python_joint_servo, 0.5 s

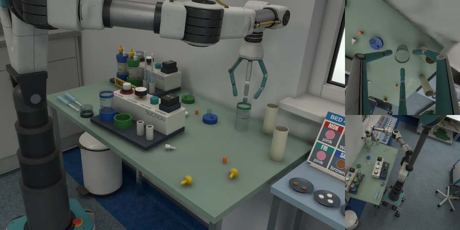R joints 86 48 -87 62 -93 87 -87, 649 -357 930, 0 0 -100, 17 -99 0, 68, tips 0 -41 199, 35 20 199, -34 20 199. Torso joints 380. Base. Camera -241 -1096 1394, 55 72 -44, 80 -59 3
arm.servo_j([1.502, 0.842, -1.524, 1.075, -1.619, 1.516, -1.510])
arm.gripper.move(0.068)
arm.move_thumb(0.000, -0.041, 0.199)
arm.move_index(0.035, 0.020, 0.199)
arm.move_middle(-0.034, 0.020, 0.199)
torso.move(0.380)
base.move(0.000, 0.000, 0.000)

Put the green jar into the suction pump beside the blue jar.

arm.servo_j([1.439, 0.837, -1.530, 1.062, -1.629, 1.452, -1.517])
arm.move_index(0.035, 0.021, 0.199)
arm.move_middle(-0.035, 0.021, 0.199)
